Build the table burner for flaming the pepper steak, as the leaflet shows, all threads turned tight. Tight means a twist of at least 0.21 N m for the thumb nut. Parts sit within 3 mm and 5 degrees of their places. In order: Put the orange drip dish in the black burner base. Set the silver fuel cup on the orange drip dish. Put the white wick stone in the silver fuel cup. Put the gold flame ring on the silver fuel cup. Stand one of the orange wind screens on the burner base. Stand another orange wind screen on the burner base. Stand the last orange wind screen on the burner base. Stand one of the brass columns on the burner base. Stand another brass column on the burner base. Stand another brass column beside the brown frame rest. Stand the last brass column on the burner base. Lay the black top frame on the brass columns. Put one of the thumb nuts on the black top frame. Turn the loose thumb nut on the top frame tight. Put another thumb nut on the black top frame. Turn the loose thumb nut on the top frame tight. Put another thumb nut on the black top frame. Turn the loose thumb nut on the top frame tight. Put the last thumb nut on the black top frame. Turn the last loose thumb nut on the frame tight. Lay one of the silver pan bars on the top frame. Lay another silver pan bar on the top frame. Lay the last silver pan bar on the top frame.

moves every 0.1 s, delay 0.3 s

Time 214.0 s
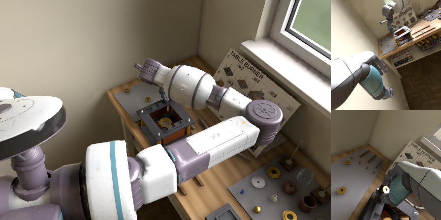C549 R506743485500600500569500572024t521536653i534580654m508580654e579683392 L355713430500600500425500434058t521481653i530403654m506403655e249673340

R502499500501455501500
R501500501501458502500i500501500
R501500501501461502500
R502499501501464502500i500501501
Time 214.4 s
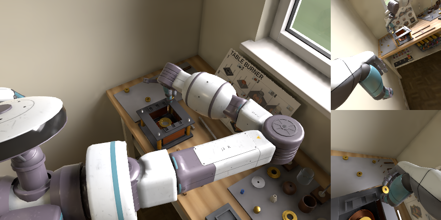C549 R506742485502600499505501600026t521535653i534581654m508581654e586679376 L355713429500600500425500434058t521481653i530403654m506403655e248673340

R501500500500465501500t500499501m501501501
R502500501500464501500
R501500501500464501500
R500500502500464501500
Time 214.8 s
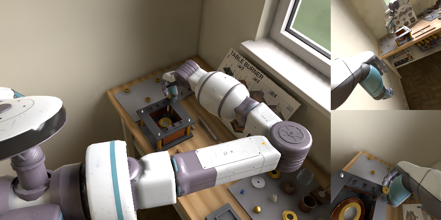C549 R506742485501600500454500589026t521535653i534582654m508581654e587678372 L355713429500600500425500434058t521481653i530403654m506403655e248673340

R500500501500462500500
R500500501500458500500e490505531
R500500501499454500500
R500500502499449500500
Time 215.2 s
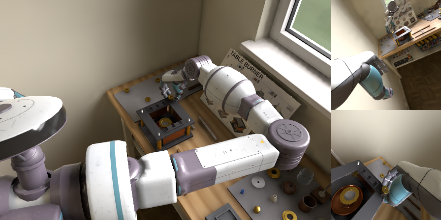C549 R507742485500600500417500556028t521534654i534582655m509582655e585680377 L355713429500600500425500434058t521481653i530403654m506403655e248673340

R499502501499445499500
R499501501499443499500e472510554
R499500501499443499500t500504500i500497500m500497500
R499501501499443498500t501502500i500499500m500499500
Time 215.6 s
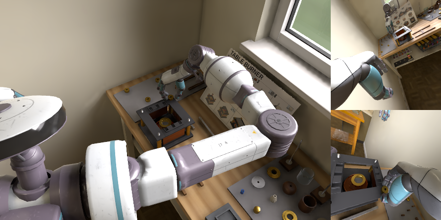C549 R507742485499600501400500494028t521534654i534582655m509582655e579684394 L355713429500600500425500434058t521481653i530403654m506403655e249672340

R498502500499449498500t501511497i499495498m500495498e471505542
R499501500499468498500t502519494i498490497m499491496
R500500500499494499500t503527491i498486496m499487495
R501499499499524499500t502527491i498486496m499488496
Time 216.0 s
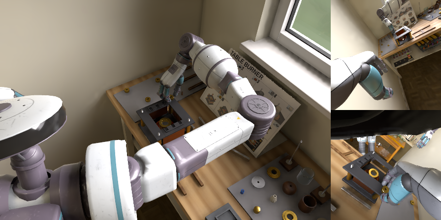C549 R507743486499600501433500425024t521536653i534580655m509581655e568687412 L355713429500600500425500434058t521481653i530403654m506403655e249672340

R502499498499545499500t502525491m500490496
R501499498500556500500t502523492i498487496m500492497e530492455
R501499498500558501500t503520493i498489497m500492497
R501499499501558501500t503518494i498491497m500494497
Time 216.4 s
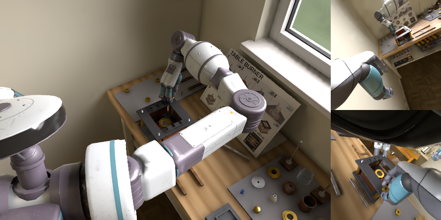C549 R507743486500600500431500428015t521541652i534578654m508576653e570686408 L355713429500600500424500434058t521481653i530403654m506403655e249672340

R501499499501556501500t503516495i498492498m500495498
R500499499501552501500t502513496i498493498
R500499499501548501500m500496499
R500499500501543501500t502512497
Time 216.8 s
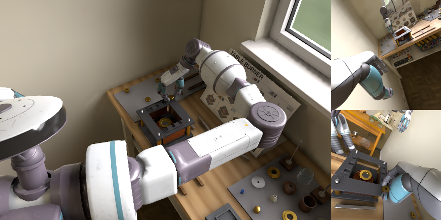C549 R507743485501600499400501498016t521541652i534578654m509577653e581683389 L355713429500600500425500434058t521481653i530403654m506403655e248673340

R500499500501539501500t502512497
R499499500501536501500t502511497i499493498
R499500500501535501500m500497499
R499500500501535500500t501511497i499494498
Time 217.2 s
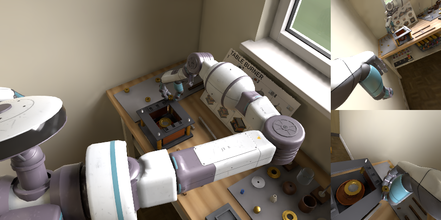C549 R507743485501600499419501558017t521540653i534578654m509577654e586679376 L355713429500600500425500434058t521481653i530403654m506403655e249673340

R499500500501535500500t501510497
R499500500500536500500m500498499
R499500500500538500500t502510497
R499500501500540500500t502511497m500497499
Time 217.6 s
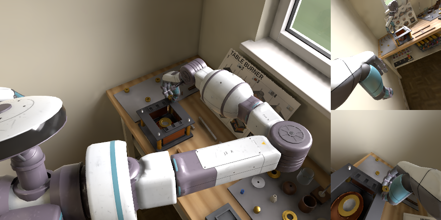C549 R507743485500600499456501590017t521540653i534578654m509577654e587678371 L355713429500600500425500434058t521481653i530403654m506403655e249673340

R499500501500544499500
R499500501499549499500t503513496i498494498m500496499e487510540
R499501501499553499500t501507498i499496499m500498499
R499500502499556499500t500501500i500499500m500499500e475510558
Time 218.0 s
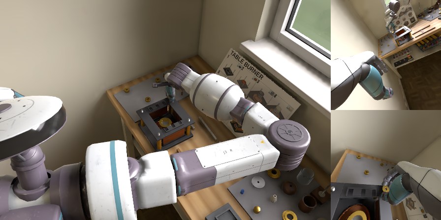C549 R506743485499600500507500600017t521540653i534577654m509577654e585680377 L355713429500600500425500434058t521481653i530403654m506403655e249673340

R500501501499547498500t500499500i500501500m500501500
R500500501499527498500m500502500
Rt501500500i500502500m500502500
Rt501500500i500502500m500502500
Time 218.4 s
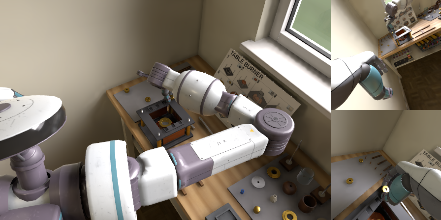C549 R506743485498600501572501570019t520538653i534577654m509577654e577684396 L355713429500600500425500434058t521481653i530403654m506403655e249673340

Rt501499500i500502500m500502500
hold
Rt501500499
R499500500499490500500t500500499
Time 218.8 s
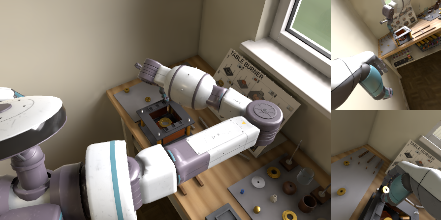C549 R506743485500600501581500559023t520536653i534580654m509579654e576685399 L355713429500600500425500434058t521481653i530403654m506403655e249673340

R500499500499470500500
R501498499500453500500
R503497498501445500500
R502497498501446501500
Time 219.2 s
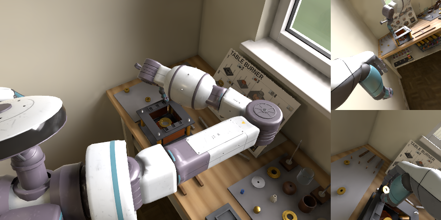C549 R506743485500600500575500566024t521536652i534580654m509580654e578684396 L355713429500600500425500434058t521481653i530403654m506403655e248673340

R502498499501452501500t500500501
R501500500501457502500
R501500501501460502500
R501499501501462502500t501500500i500501500m500501500
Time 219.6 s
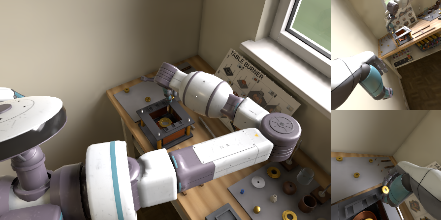C549 R506742485501600499514501599025t520535652i534581654m509580654e585680377 L355713429500600500425500434058t521481653i530403654m506403655e249673340

R502499501501464501500t501499500m500501501
R502499501500464501500m500501501
R501500501500464501500
R500500501500464501500m500501500
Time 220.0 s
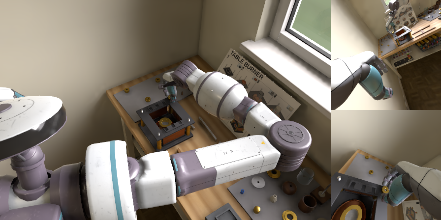C549 R506742485501600500460501592025t521535653i534581654m509581654e587678372 L355713429500600500425500434058t521481653i530403654m506403655e248673340

R500501501500464501500
R501500501499460501500e493504526
R501500501499457500500
R500499502500452500500
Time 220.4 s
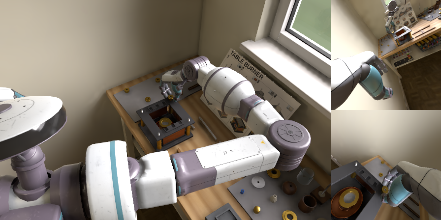C549 R507742485501600500421500562027t521534653i534582654m509582655e586680376 L355713429500600500425500434058t521481653i530403654m506403655e249673340

R499502501499447500500
R499501502499444500500
R499500502499443499500i500501500e471509554
R499501501499442499500t500504500i500497500m500496500
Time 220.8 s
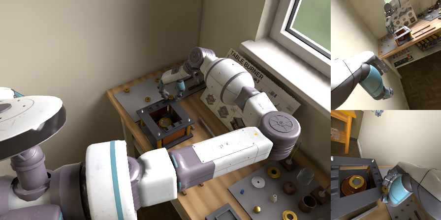C549 R507742485500600501400500505028t521534653i534582654m509582654e580683390 L355713429500600500425500434058t521481653i530403654m506403655e249673340

R498501501500442498500t500505500i500496500m500495500
R498501500499456499500m500495500
R499500500499478498500t500499500i500501500m500499500
R501500500499507499500t500506498i499498499m500498499e502498497
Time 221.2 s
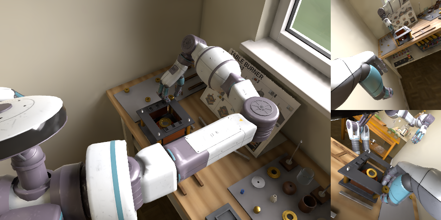C549 R507743485499600501426499433024t521536653i534581654m509581655e569686410 L355713429500600500425500434058t521481653i530403654m506403655e249673340

R502500499500534499500t501515495i499494498m500495497
R502500499499551500500t502519494i499491497m500492496
R501499498500557501500t503520494i498489497m499490496e530492453
R501499498500558501500t504521493
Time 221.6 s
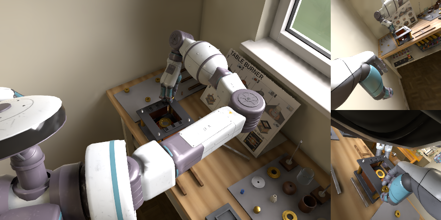C549 R506743486500600500439500421019t521539653i534580654m509578654e569686410 L355713429500600500424500434058t521481653i530403654m506403655e249672340

R501499499501558501500t504522493i498489497m499490496
R500499499501555502500t504521493
R500499499501550502500t504520494m500491497
R500499499501546502500t503519494i498490497m500492497
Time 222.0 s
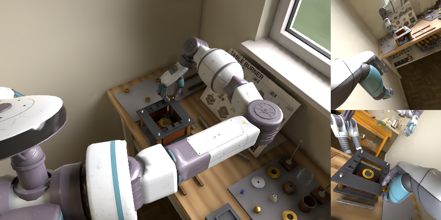C549 R507743485502600499401501486016t520541652i533578654m508576653e580683392 L355713429500600500424500434058t521481653i530403654m506403655e249672340

R500499499501542501500t503517494m500493497
R499499500501538501500t503516495i498491497
R499499500501536501500t503515496i499492498m500494498
R499499500501535501500t502514496
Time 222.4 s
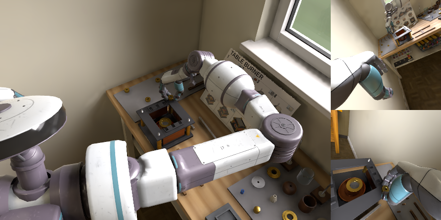C549 R507743485501600499414501551016t521541652i534578654m508576653e585679377 L355713429500600500425500434058t521481653i530403654m506403655e249672340

R499499500501535500500m500495498
R499500500500536500500t502513496
R499500500500537500500i498493498m500496498
R499500501500539500500t502512497
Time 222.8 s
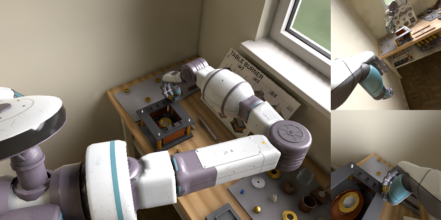C549 R507743485500600499449501586016t521540653i534578654m508576654e587678371 L355713429500600500425500434058t521481653i530403654m506403655e249672340

R499500501500541499500
R499500501500546499500i499494498e490509534
R499500501500551499500t502511497i499495499m500497499
R499500501499556499500t501504499i500498500m500499500
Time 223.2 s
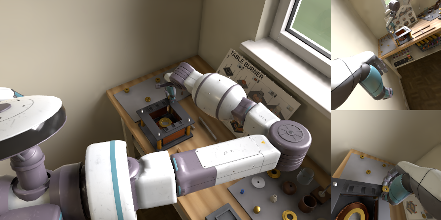C549 R507743485499600499499501600017t521540653i534578654m508576653e586679376 L355713429500600500425500434058t521481653i530403654m506403655e249672340

R499501502499557499500t500499500i499500500m500501500
R499500502499540498500i500501500
R499500501499519498500t501500500m500501500
Rt501500500i500502500m500501500
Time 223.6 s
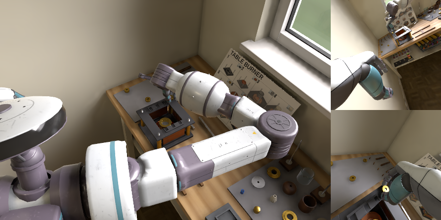C549 R506743485498600500563501578018t520539653i534578654m508576654e579684394 L355713429500600500425500434058t521481653i530403654m506403655e249673340

Rt501499500i500503500m500502500
R500501499i500502500m500503500
Rt501499499m500502500
R500501500499498500500
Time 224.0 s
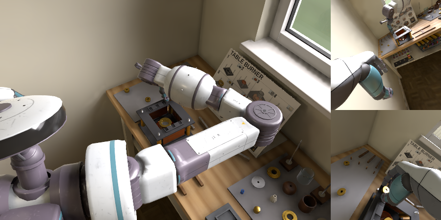C549 R506743485499600501581500559022t520536653i534580654m508578654e576686399 L355713429500600500424500434058t521481653i530403654m506403655e249673340

R500500500499482500500
R501498499500462500500t500499500
R502497498501448500500
R503497498501445500500
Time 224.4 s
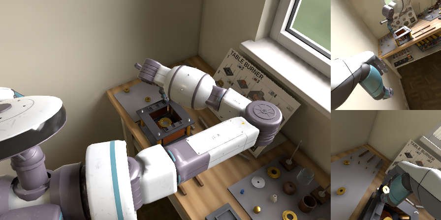C549 R506743485500600500580500561025t521535652i534581654m508580654e577685398 L355713429500600500425500434058t521481653i530403654m506403655e249673340

R502498499501449501500m500501500
R501499500501454502500
R501499501501458502500m500501500
R502499501501461501500t500499501i500501500m501501501
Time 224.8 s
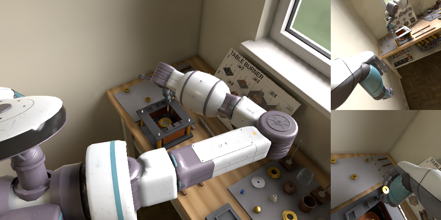C549 R506742485502600499523501597025t521535652i534581654m508580654e585681379 L355712429500600500424500434058t521481653i530403654m506403655e249673340

R502499500501463501500
R501499500501464502500
R501499501500464502500m500501500
R501500502500465501500
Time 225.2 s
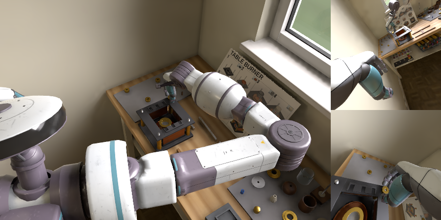C549 R506742485501600500467501594027t521534653i534582654m509581654e587678372 L355713429500600500425500434058t521481653i530403654m506403655e248673340

R500500502500465500500
R500500501500462500500
R501500501499458500500e491505530
R500500501499455500500
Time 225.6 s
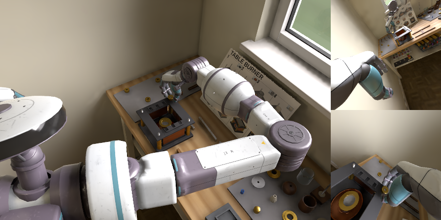C549 R507742485500600500427500568028t521533653i534582654m509582655e586679375 L355713429500600500425500434058t521481653i530403654m506403655e248673340

R500499502500449500500
R499501501499445500500
R499502501499443500500e473510554
R499502501499443499500t500503500i500499500m500498500
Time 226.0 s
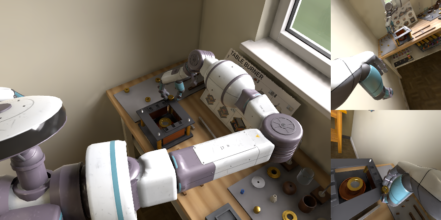C549 R507742485500600501401500517028t521533653i534582654m509583655e582682388 L355712429500600500425500434058t521481653i530403654m506403655e249672340

R499501501499442498500t500506500i500496500m500495500
R498501501499446498500m500495500
R498500501499464499500i500496500m500499500e479502529
R500500500499488499500t500504499i500499500m500499499
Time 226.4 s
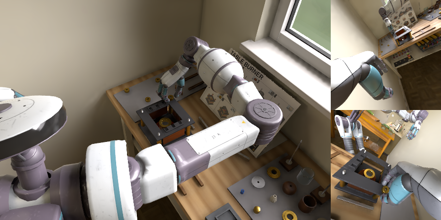C549 R507743485499600501418500443026t521535653i534582654m509582655e571686407 L355713429500600500425500434058t521481653i530403654m506403655e249673340

R502500499499519499500t501511497i499497499m500496498
R502501499499542499500i499496498
R502499499500555500500
R501499498500557500500t502510497i499496499m500496499e531490450
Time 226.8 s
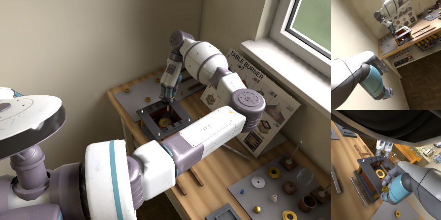C549 R506743486499600500445500416020t521538654i534579655m509579654e567687412 L355713429500600500424500434058t521481653i530403654m506403655e249673340

R501499498500558501500t502513496i499494498m499494498
R501499499501557501500t503515495i499493498
R500499499501553502500i499492498m499493498
R500498499501549502500t503515496
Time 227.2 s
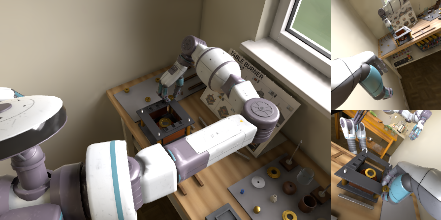C549 R507743485502600499404501474018t520540653i534579654m509578654e578684395 L355713429500600500425500434058t521481653i530403654m506403655e249673340

R500498499501544502500i498491498
R499498499502540501500
R499499500502537500500
R499499500501536500500t502512496i499494498m501496498
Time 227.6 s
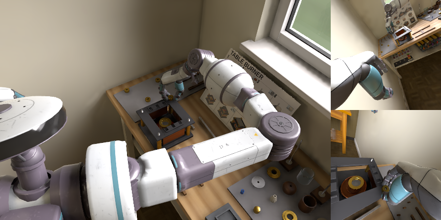C549 R507743485501600498410501544016t521541653i534579654m508576654e585680378 L355713429500600500424500434058t521481653i530403654m506403655e248673340

R499499500500535501500t502510497i499495499m501497499
R499499500500535501500t502509498m500498499
R499499500501536500500
R499499500501538499500
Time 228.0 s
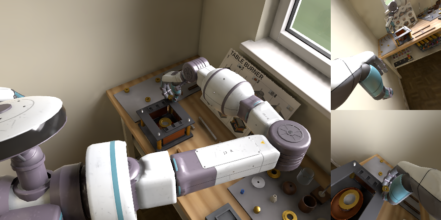C549 R507743485501600499443501582017t521540653i534578654m509576654e587678372 L355713429500600500425500434058t521481653i530403654m506403655e248673340

R499500501500540500500t502509497i499496498
R499500501500542500500t501507498i499496499m501499499
R499500501499547499500i499497499e488508538
R499500501499552499500t501505499i499498500m500499500
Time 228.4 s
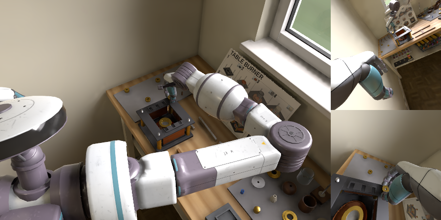C549 R507743485500600500490500600017t521540653i534578655m508577654e586679374 L355713429500600500425500434058t521481653i530403654m506403655e249673340

R499500502499556499500t500501500i500499500m499499500
R499501501499551498500t501500500i500500499m499500500
R499500501499531498500t501500500i500501500m500501500
R500500500498512498500t501500500i500502500m500501500
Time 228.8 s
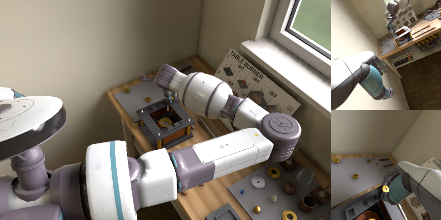C549 R506743485498600500554501584018t520539653i534578655m509577654e580683390 L355713429500600500425500434058t521481653i530403654m506403655e249673340

Rt501500500i500502500m500501500
Rt501498499i500503500m500503500
Ri500502500
Ri500501500
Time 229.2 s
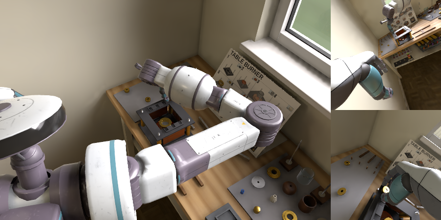C549 R506743485499600501581500558022t520536654i534579654m508578654e576686399 L355713429500600500424500434058t521481653i530403654m506403655e249673340

R499501500500493500500m500501500e504495494
R500500500500474500500m500501500
R501498499500455500500t500498501
R502497498501446500500t500497501
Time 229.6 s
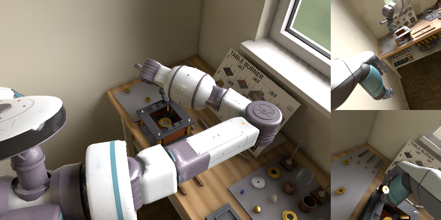C549 R506743485500600500581500559025t521535652i534581654m508580654e576685399 L355713429500600500425500434058t521481653i530403654m506403655e249673340

R502496498501446501500
R502497499501451501500t501500500
R501499501501456502500i500501500m501501500
R501500501501459502500
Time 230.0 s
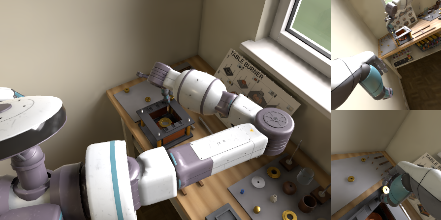C549 R506743485501600499534500594027t521533653i534581654m508581654e584681381 L355713429500600500424500434058t521481653i530403654m506403655e249673340

R502499501501462502500
R502499501501464501500
R501499501500464501500
R501499501500464501500
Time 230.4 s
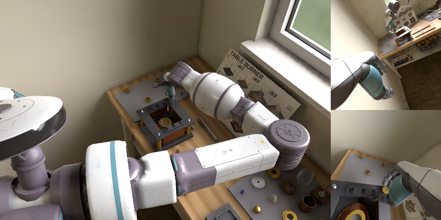C549 R506742485501600499474501597028t521533653i534582654m509582654e587678372 L355713429500600500425500434058t521481653i530403654m506403655e248673340

R501499502500464501500
R501500501500464501500
R500501501500461500500e493505524
R500501501500458500500
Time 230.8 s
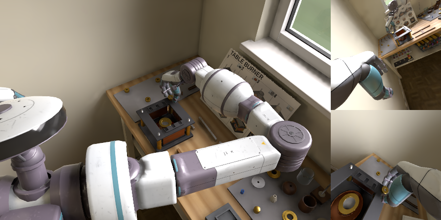C549 R507742485501600500431500573028t521533653i534582654m509582654e586679374 L355713429500600500425500434058t521481653i530403654m506403655e249673340

R500500502499453500500
R500501501499448500500e480509548
R499501501499444500500
R499501501499443499500
